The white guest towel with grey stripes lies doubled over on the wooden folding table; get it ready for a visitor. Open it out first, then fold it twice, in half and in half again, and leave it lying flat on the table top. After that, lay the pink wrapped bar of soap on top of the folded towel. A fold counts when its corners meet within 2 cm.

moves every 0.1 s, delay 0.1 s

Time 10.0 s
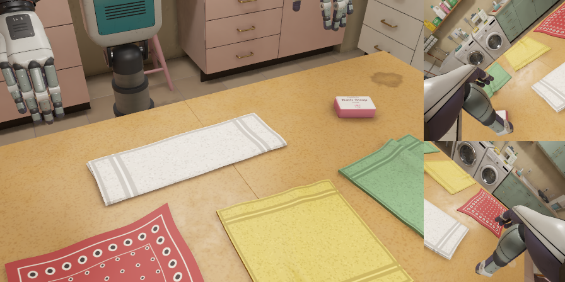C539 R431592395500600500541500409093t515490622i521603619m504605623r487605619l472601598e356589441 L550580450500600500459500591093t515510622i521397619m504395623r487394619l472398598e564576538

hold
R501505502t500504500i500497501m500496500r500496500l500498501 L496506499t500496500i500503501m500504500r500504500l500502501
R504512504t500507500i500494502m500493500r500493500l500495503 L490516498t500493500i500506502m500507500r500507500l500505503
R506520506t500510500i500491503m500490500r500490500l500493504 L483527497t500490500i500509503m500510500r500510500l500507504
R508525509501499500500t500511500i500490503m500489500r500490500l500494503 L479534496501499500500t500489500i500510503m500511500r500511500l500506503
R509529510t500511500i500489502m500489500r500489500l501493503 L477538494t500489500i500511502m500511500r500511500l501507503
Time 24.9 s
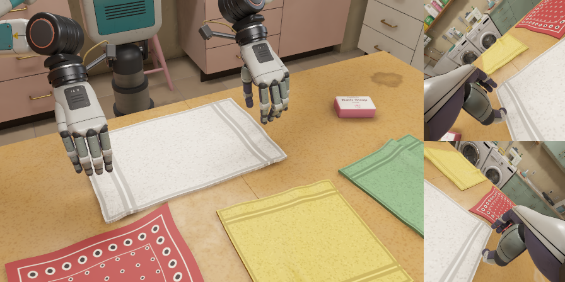C539 R446622393501600497543496410050t515515622i521580623m504579623r487579619l472581607e356585441 L521621429501600497456504590050t515485622i521420623m504422623r487421619l472420607e558574522

R476511547500500500500t500509499i500497500m500497499 L476511547t500495499i500501500m500502499e507502518
R477513545t500501500i500499500m500499500 L478512546500500500500t499500500i500499500m500500499e506505517
R480512540500500500500t500505499i500497500m500498500 L481512541t499500500i500502500e505508515
R484511534t500497500i500501500m500501500 L484510534500500500500t500498500i500499500m500501500e503506510
R487509526 L488509526t501490498i500504500m500503500e502505507
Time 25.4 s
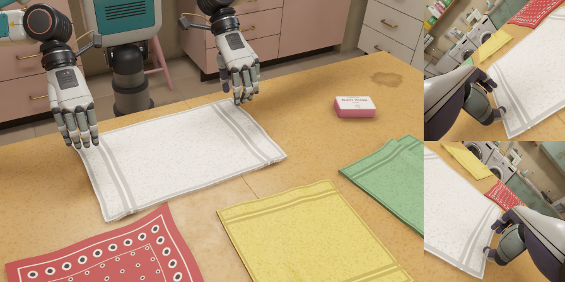C539 R434627417502600495543494410043t515520622i521578623m504577623r487579619l472581607e340586450 L509627454502600495456505590047t515483622i521420623m504422622r487422619l472420607e562577532

R490506518i500501500 L491507519t502482496i500508500m500505500e501503504
R495503509m500501500 L495504510t500503501i500501500m500498501
R500502503 Lt499508502i500499500m500498501l500501500
Lt499512502m500496500l500501500
L501499500l500499500
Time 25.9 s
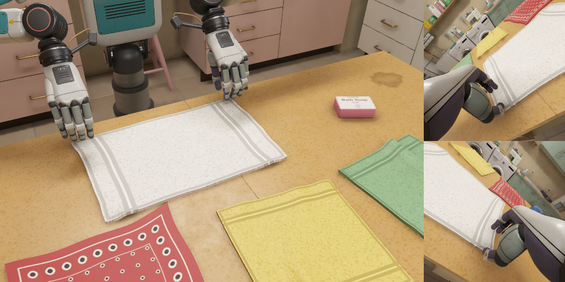C539 R430630426502600495543495410046t515518622i521578623m504578623r487579619l472581607e335586455 L505630462502600495456505590039t515478622i521423623m504423623r487422619l472420607e562578534

R500500500 L500500501m500499500l500499500
R500507499 L500507500
R501514498 L500514499
R500516497500499500500 L500516498
R500514498 L500515498
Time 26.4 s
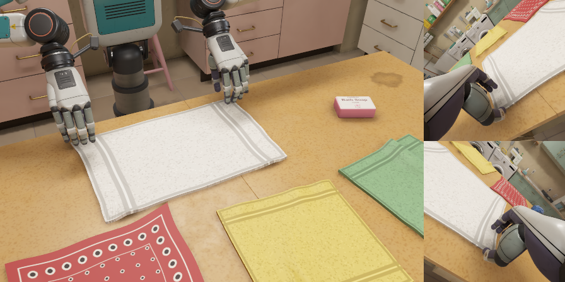C539 R430634425502600496543495410046t515517622i521578623m504578623r487579619l472581607e335587454 L506633462502600496456505590046t515483622i521422623m504422623r487422619l472419607e562580534

R500510499 L500511499
R501507499 L500507500
L500503500
R500501501 L500502502500499500500
L500502501
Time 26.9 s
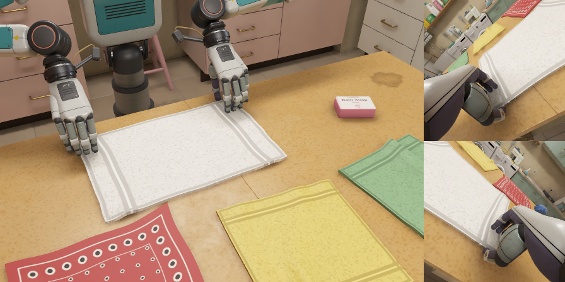C539 R431639424502600495544495410046t515517622i521578623m504578623r487579619l472581607e336589455 L506638462502600495456505590045t515482622i521422623m504422623r487422619l472420607e562583534

R500501500t500501501i500498500m500499500r500498500l500498500 Lt500499501i500504500m500502500r500502500l500502500
R499501500t500504500i500495500m500495500r500495500l500495501 Lt500496501i500507500m500505500r500505500l500505501
Lt500496500i500508500m500505500l500504501
Rt500504500i500494500m500495500r500495500 Lt500495500i500508500m500505500r500505500
Rt500504500i500493500m500495500r500495500l501496500 L500502500t500495500i500508500m500505500r500505500l500504500
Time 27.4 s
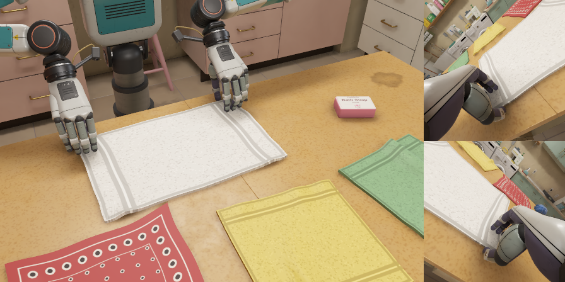C539 R431638425502600495544495410041t515519622i521575623m504575623r487575619l472577607e335589455 L506638462502600495456505590040t515482622i521428623m504425623r487425619l472423607e562583533

Ri500493500m500495500r500495500l501495500 Lt500495500i500509499m500505500r500505500l500505500
Rt500504500i500492500m500495500r500495500l500494500 L500502501t500495500i500509499m500505500r500505500l500505500
Rt500504500i500492499m500495500r500495500l500494500 Lt500494500i500507499m500505500r500505500l500507500
Rt500505500i500492499m500495500r500495500l500493500 Lt500494500m500505500r500505500l500507500
Rt500505500i500493499m500496500r500495500l500494500 Lt500494499i500504499m500505500r500505500l500506500
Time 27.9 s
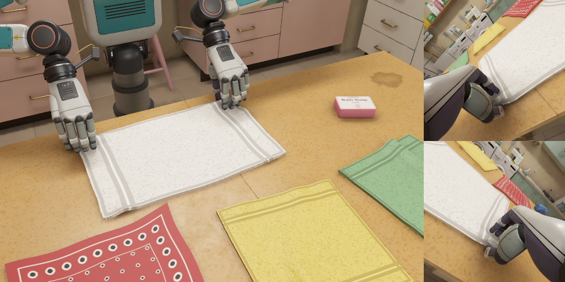C539 R431638424502600495544495410029t515523622i521566623m504567623r487567619l472569608e335589455 L506638461502600495456505590026t515477622i521439623m504433623r487433619l472430608e562583533

Rt500505500m500496500r500495500l500495500 Lt500494500i500504499m500505500r500505500l500505500
Rt500505500i500496499m500496500r500495500l500496500 Lt500494500m500505500r500505500l500504500
Rt500505500i500495499m500496500r500495500l500497500 Lt500495500i500499500m500505500r500505500l500504500
Rt500506500m500496500r500495500l500496500 Lt500494500m500505500r500505500l500503500
Rt500506500i499500500m500496500r500495500 Lt500494500m500505500r500505500l500503500
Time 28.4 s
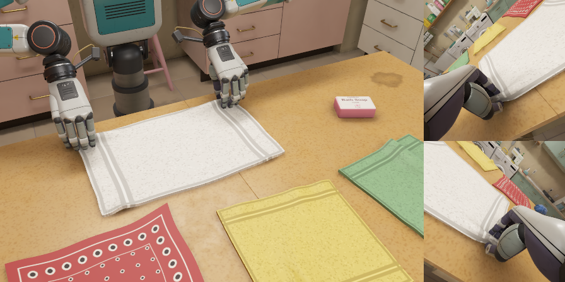C539 R431638424502600495544495410016t515529622i521559622m504561622r487560619l472561608e335589455 L506638461502600495456505589012t515469622i521443621m504440623r487441619l472438608e562583533

Rt500506500i500499500m500496501r500495500l500496500 Lt500495500i500498501m500505500r500505500l501503500
R500501501t499506500i500496499m500496501r500495500l500496500 Lt500494500i500497501m500505500r500505500l501503500
Rt499506500m500495500r500495500l500496499 Lt500494499i500494501m500505500r500505500l500504500
R500502500t499506500i500495499m500494500r500495500l500496499 Lt500493500m500505500r500506500l500505499
R500502500t500507499i500495498m500494499r500495500l500496499 Lt500493499m500500499l500505499
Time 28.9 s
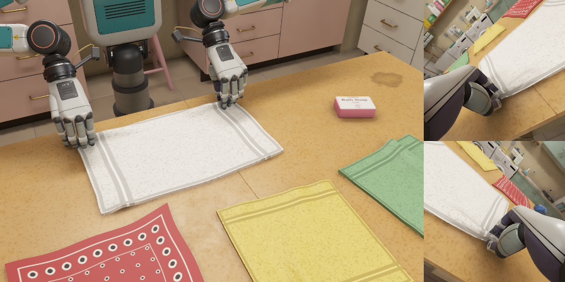C539 R430638425502600495544495410005t515535623i521555621m504555623r487552620l472556607e335589455 L505638461502600495456506590006t515463623i521439623m504445623r487448620l473443607e562583533

Rt500503499m500493500l500501500 Lt500492499m500499499l500505499
Ri500496499m500498499 L500503501t501492496i500505499m500504498r501497500l500499500
R500503501i499505501l500502501 Lt502485493i500509498m500507498l500498500
Lt503478489i500513497m501510497
Ri500501500 Lt503477489i500512497m501509497
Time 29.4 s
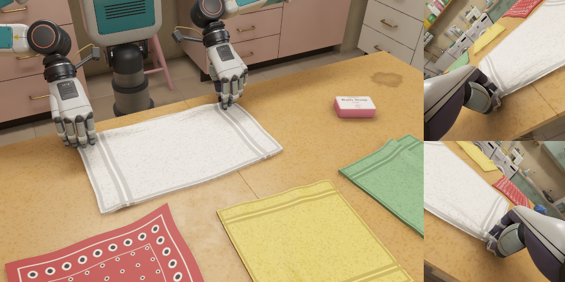C539 R431638424502600495544494410005t515534624i522555621m504552624r487548620l472555607e336589454 L506638461502600495456506589004t515460623i521438623m504445623r488449620l472447607e562583533

R499502501i500496499l501497499
Ri500497499l500495499 Lr500501500l500501500
Ri500501500 Lt503476488m500509496
Ri500499500
Ri500502501
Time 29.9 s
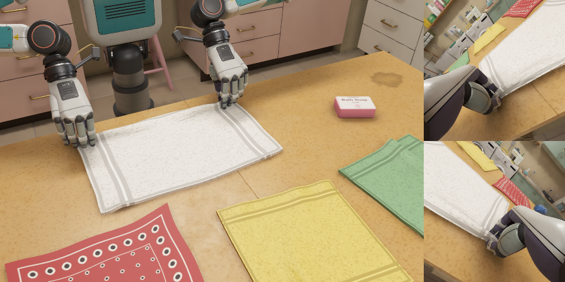C539 R431638424502600495544495410006t515535623i521557622m504553623r487548620l472551606e335589454 L506638461502600495456506589002t515460623i522440622m504446623r488449620l472447607e562583533

hold
Ri500499500
Ri500496499
Ri500495499 Lt503476489
hold
Ri500496499
Ri500495499
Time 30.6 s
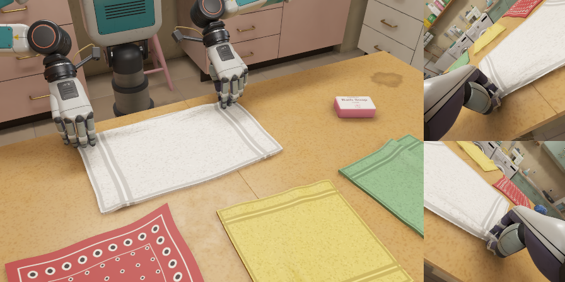C539 R431638424502600495544495411005t515535623i521556621m504553623r487548620l472550606e336589454 L506638462502600495456506589002t515460623i522440622m503446623r488449620l472447607e562583533

hold
R500502500i500495499
Ri500495499
Ri500495498
Ri499494498
Rt501513496i499495498m501496498
Rt502521492i499492497m501494497
Rt503527488i499488495m501492496
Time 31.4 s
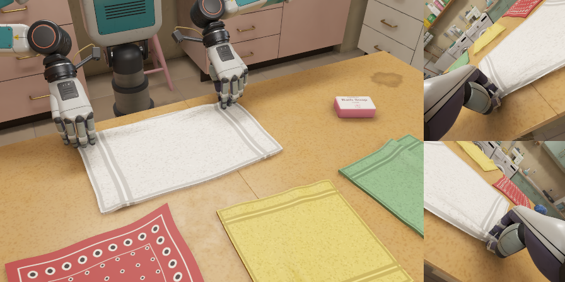C539 R431638424502600495544495410004t515534623i522553621m504553623r487548620l472550606e336589455 L506638461502600495456505590002t515460623i521440622m503446623r488449620l472447607e562583533

R499502500
R500502501t503525489
hold
Ri497489496
R500501500 L500501501
R501495499502500500500 L501496499502500501500
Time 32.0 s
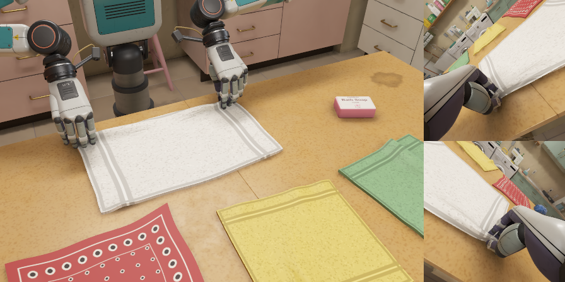C539 R431638424502600495544495410002t515536623i522553621m504553623r487549620l472550606e336589455 L506638461502600495456505589002t515460623i521440622m503446623r488449620l472447607e562583533

R502488498503500501500 L502489497503501501500
R503479494504501502500 L504480492504501502500
R506473490506501503500 L507473488506500503500i499510497e500480496
R511470481508500504500 L512469481508500504500e499478494
R516470474509500505500i500489496 L516470475509500505500e497481491
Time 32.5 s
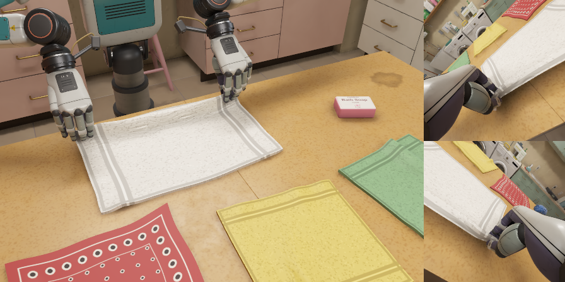C539 R432630422499600502543502410002t514536623i520552620m504553623r487549620l472550606e339587451 L507630458499600502456498590002t515460623i521441622m503446624r488449620l472447607e562577532

R518475472511500506500 L518475472512500506500
R517482472514500507500 L518482472514500507500
R516488472515500507500t503526489 L517488472514500507500
R517493474514500507500m500491497e541490483 L516493473514500507500
R517500475514500508500i498489495 L516500475514500507500
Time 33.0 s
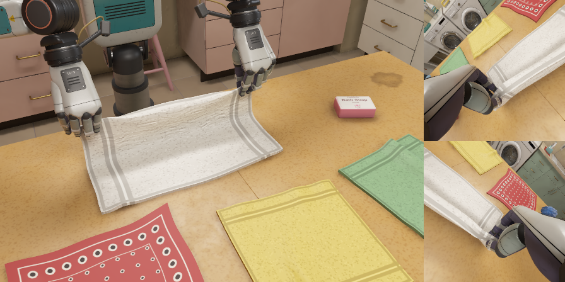C539 R441618408488596526542528414002t515535623i522551620m504553623r487549620l472550606e358582440 L516618444488596525458472586002t515460623i521441622m503446624r488449620l472447607e558570523

R515507474514500508500t503527488 L516508475514500507500
R514515475513500507500 L516515476514500507500
R513520477512501507500 L515520478514500506500
R512523480511501506500 L513523480512499505500
R509522483509500505500 L510522483509499504500
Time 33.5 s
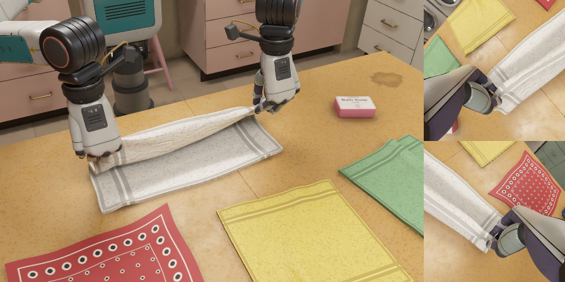C539 R450624394474581552536558427001t514535623i521551620m503551624r487549620l472550606e388581433 L525625431475581553465442573002t515460623i521441622m503446624r488449620l472447607e545574503

R506518488507500504500 L507518488506500503500t503475488
R504513492505501502500 L505513492505500502500
R502507496502501501500t504528488 L503507496
R500502499
R500499501 L501499502
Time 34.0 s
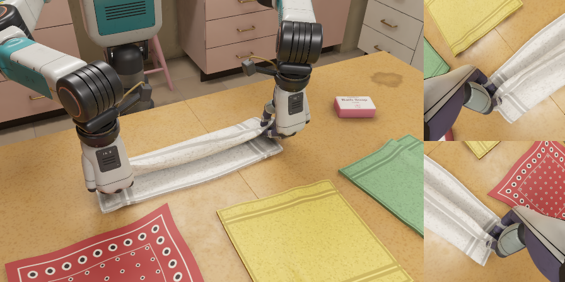C539 R452632389471574561532567433001t514535623i521551620m503551624r487549620l472550606e399583434 L527632425471574560468433567002t515460623i521441622m503446624r488449620l472447607e538578495

hold
hold
hold
hold
hold
hold
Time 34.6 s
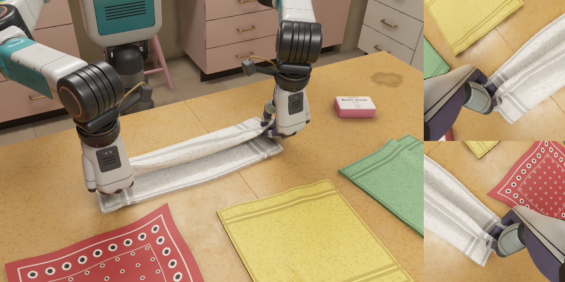C539 R452632389471574560532567433001t514535624i521552620m503551624r487549620l472550606e399583434 L528632426471575560467433567002t515460623i521441622m503446624r488449620l472447607e538578496

Ll501502500
Rt503521491i500494498m501497498r500503500l499504501 Lt502482492i500505499m501505498r499497500l500498501
Rt502505496i500507501m501510500r499515502l498511502 Lt501499497i500496500m501494499r499491500l498489502
Rt501491498i500516502m501516499r499520500l499519502 Lt500513499i500489501m501486500r500484500l499482501
Rt500487499i500518502m501514499r500518499l501517501 Lt500517499i500487501m501487499r500483500l500486501
Rt500485501i500515502m500512499r501511498 Lt500517500i500489500m500487499l501492500
Rt500493501i500507501l501507499 Lt500508500i500495499m500493499r500493499l501494499
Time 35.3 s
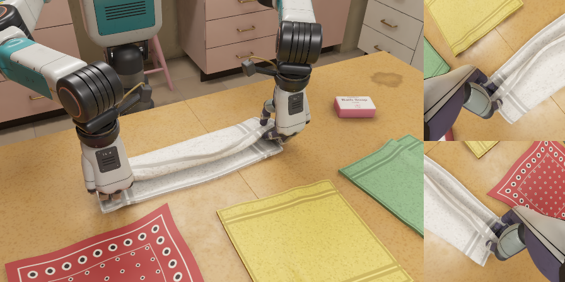C539 R452632389471574560532567433020t515530622i521566622m504565623r486567621l471567608e399583434 L527632426471575560467433567021t515469622i521432623m504435623r487435620l471432608e538578496

R501500500t500498500i500501500l501504500 Lt500502500i500500499m500497500
Rm500501500
hold
Rr500501500l500501500 Lt500501500i500499500m500498500r500498500l500497500
R500499500497500498500t500496500i500504500m500504500r500504500l500504499 L499499500497500499500t500505500i500495500m500495500r500495500l500494499e505496505
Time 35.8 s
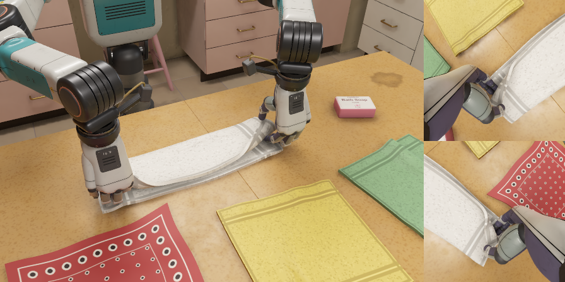C539 R452632389471574560532567433033t515524622i521571623m504572623r487572620l472573608e399583434 L528632426471575560467433567033t515477622i521428623m504428623r487428619l472427608e538578496

R500498501493500496500t500492500i500508500m500507500r500508500l500508499 L499499500493500497500t500508500i500492500m500492500r500492500l500492499
R498498501489500495500t500489500i500510500m500510500r500510500l500509498 L499497501489500495500t500511500i500489500m500490500r500490500l500492498
R498498501487500494500t500488500i500511500m500511500r500511500l500510498 L499498501487500493500t500512500i500489500m500489500r500489500l500492498
R499498502485500493500t500488500i500511500m500511500r500511500l500509497 L499498502485500492500t500512500i500491500m500488500r500488500l500492498
R499499502484500492500t500489500i500510499m500511500r500511500l500508497e467502502 L499499503484501492500t500510500i500491499m500490500r500490500l500492497
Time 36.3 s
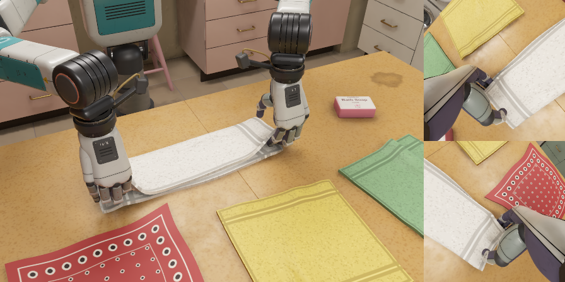C539 R452632389478586545537551422057t515512622i521583623m504583623r487584620l472585606e385585434 L528632425478586546462450578059t515490622i521415623m504415623r487415619l472415606e547576505

R498499503485501491500i500507499l500507498 L499499503484500493500l500493498
R498499504485500492500 L498499503484500493500
R498501505484500492500 L498501505485500492500
R497503506484500492500 L498503506484500492500e512500520
R496503506484500492500 L497503506484500493500
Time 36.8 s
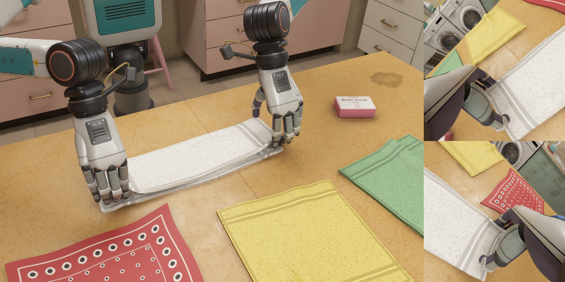C539 R452632389490598519542522412075t515503622i521592622m504592623r487593620l472593603e371586436 L528632426491598520458478588075t515497622i521408622m504407623r487407619l472408603e554576515

R497503507485500492500 L497502507484500493500
R501501499487500493500 L500502499486500493500
R506501487489500494500 L505502487489500495500
R513500472e513500496 L513499471
R519496460500500500500e530494490 L519496460500500500500
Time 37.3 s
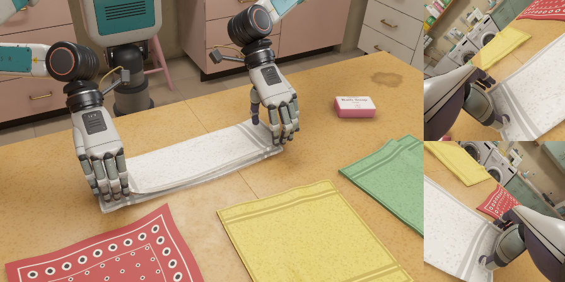C539 R453633388504600492543492410075t515503622i521592622m504592623r487593620l472593603e362591439 L528634425503600492457508590075t515497622i521408622m504407623r487407619l472407603e558579522

R518489462503497502500 L519489462503501501500
R513484473505493502500t500501500i500499500m500499500l500499500 L515484474505502502500
R506480487503489502500t500505500i500496501m500496500r501497500l500496501 L509480490504503502500
R501481498500485501500t500508500i500492501m500492500r501493500l500494502 L506481502502503501500
R497483502499482500500t500510500i500492501m500490500r500490500 L507483508501503500500
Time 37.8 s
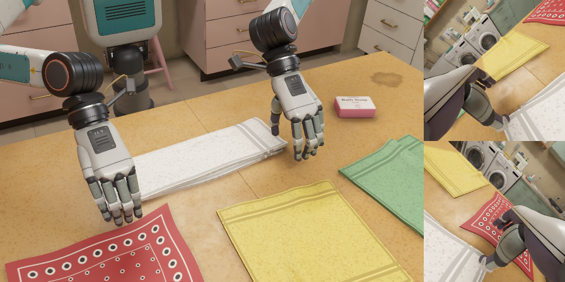C539 R460628372502600497552497415073t515504622i521591622m504591623r487593620l472591603e375586435 L536628409501600498459503591075t515497622i521408622m504407623r487407619l472407603e552576512

R494484503500482500500t500509500m500495500r500490500l500497502 L507484511500504500500e507489512
R493486504500482499500i500497500m500495500r500497500l500495502 L506485513501504500500e507490513
R494487505500482499500t500498500r500497500 L508487514501504500500
R493492504500483500500t500498500i500498500l500498501 L509489514501504501500
R494494504500482500500t499500500i500498500l500498500 L510490515501504501500
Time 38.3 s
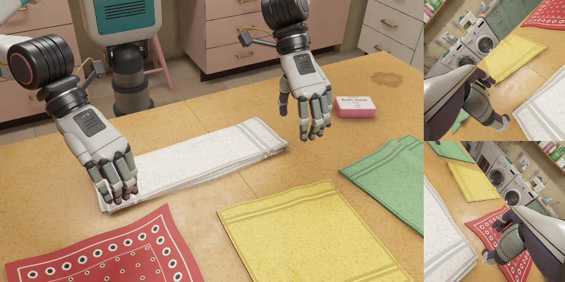C539 R458620373503600497578496437053t515514622i521582623m504581623r488583620l472584606e371584436 L540619414501600499466501594075t515497622i521408622m504407623r487407619l472407603e555572518

R495497506500482500500t500500499i500502500m500499500 L510491517501505500500
R495499506500482499500t500507499i500498500m500497500 L510493518500506500500
R494500507500482499500t500502500i500501500m500499500l500501500 L509493521500506500500
R493501507500483499500i500498500l500501500 L509494523500506500500
R493502508500483499500t500498501i500503500 L511494526500507500500
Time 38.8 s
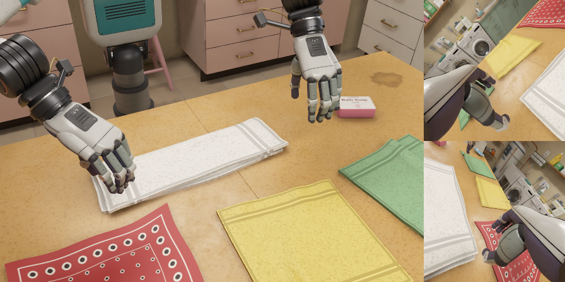C539 R455618376505600499594495467049t515517622i521581623m504579623r487581620l472582606e370586436 L546615424500600500476500597075t515497622i521408622m504407623r487407619l472407603e560571528

R493503509500482499500t500507499i500498500m500498499 L512494529501507500500
R493503509500482499500t500499500i500501500m500501500l500502500 L513494531500506500500
R493504510500482499500t500499500i500499500l501500500e502500499 L513495533500506501500
R493505511500482499500i500499499 L514496536501507501500
R492507511500483499500i500499500 L515496538500506500500e504500539
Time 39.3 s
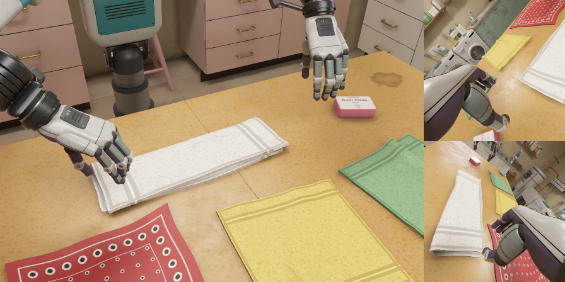C539 R451620381507600501600493501049t515517622i521582623m504579623r487581620l472584606e370588436 L553612440500600500488500599075t515497622i521408622m504407623r487407619l472407603e565572545

R492509512500483499500i500502500l500499500 L515496540500506500500e502499540
R492510512500483499500i500499500 L515497541501506500500e500500540
R493510511500484499500i500499500 L515498538501506500500
R494510510501486499500l500498501 L513498533500505500500
R495508509500490499500 L510498528500504500500
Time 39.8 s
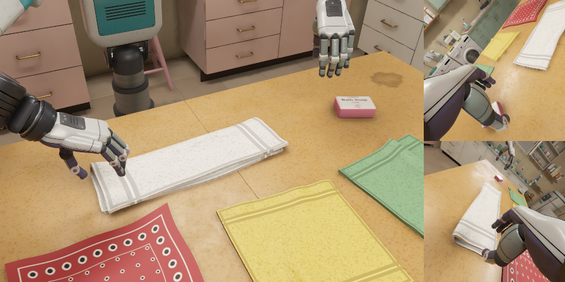C539 R447625387509600503594490533050t515515622i521580623m504580623r487581620l473582606e371590436 L561611461500600500500500600075t515497622i521408622m504407623r487407619l472407603e566573567

R497506507500493500500l500499500 L507500521
R498505503500496500500l500501500 L504500511501501501500
R499502500 L501500503
L500499499
Rl500501500
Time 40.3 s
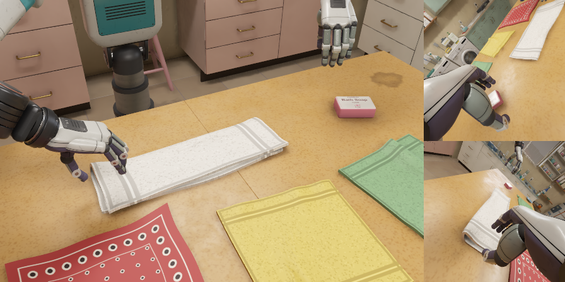C539 R446628390510599504589489544050t515515622i521580623m504580623r487581620l473581606e372592437 L565611471500600500504500600075t515497622i521408622m504407623r487407619l472407603e565574576

hold
L500500502
R501502501
R501507500500499500500
R502512499 L500499500
